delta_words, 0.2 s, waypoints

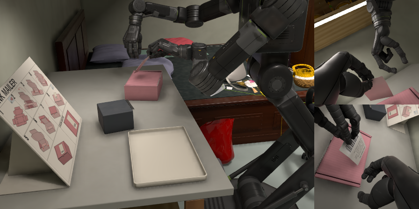R -107 375 1509, 9 97 23, -36 24 -90, 28, tips 15 25 124, 24 68 126, 6 69 125, -10 40 66, -21 39 60. L -38 360 1411, -79 57 25, 57 82 -7, 0, tips 14 -41 124, 24 -51 125, 6 -55 125, -10 -42 59, -22 -41 54. Base. Camera 1333, -1 40 92, 100 3 0

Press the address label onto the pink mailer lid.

R right 1 down 1 near 1 tipaway 0 close 1t500500500i500500500m500500500r500499500l500500500 L down 1 tipaway 0t500497499i499503499m500503499r500500500l501501500 B500500500
